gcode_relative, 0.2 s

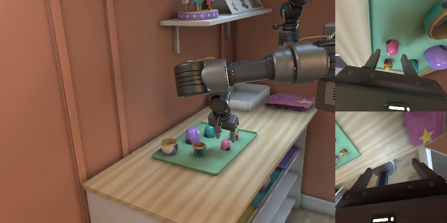R 474 -274 323, 0 0 -100, 0 -100 0, 110. L 477 189 62, 16 -38 -91, 97 24 6, 58. Camera -301 1193 633, 70 -63 -34, -68 -73 -5

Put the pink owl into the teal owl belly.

T2 G91 G1 X3.2 Y-5.8 Z1.5 A10.4 B4.4 C0.4 S57.6
